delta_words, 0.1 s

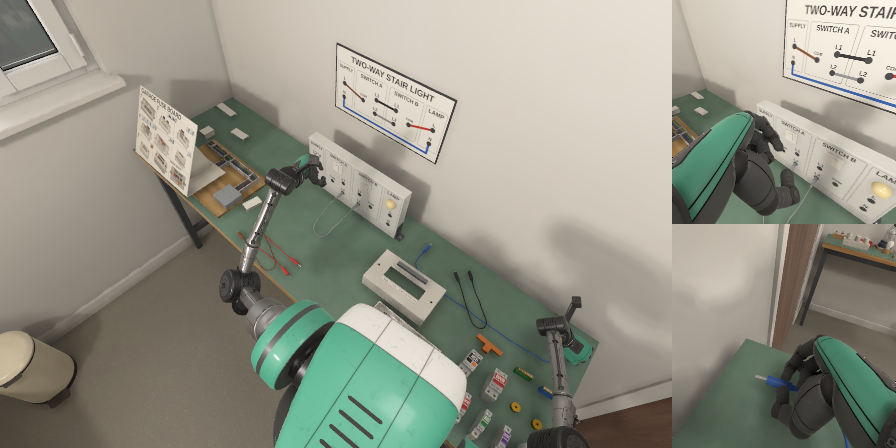R 763 1113 360, 29 90 33, 74 0 -67, 1, tips 17 34 106, 19 56 108, 7 44 63, -10 42 57, -22 41 51. L -21 804 784, 62 75 23, 21 13 -97, 14, tips 17 -26 107, 17 -67 108, 6 -43 74, -10 -40 66, -22 -39 60. Base. Camera 1146, 2 80 59, 100 -2 0

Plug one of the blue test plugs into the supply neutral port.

R left 3 up 34 near 2 tipaway 1 ccw 2 tipright 1 close 1t500504498i501495497m500500500r500501499l500500500 L right 0 open 1i500500500m500500500r500500500l500500500 B500500500
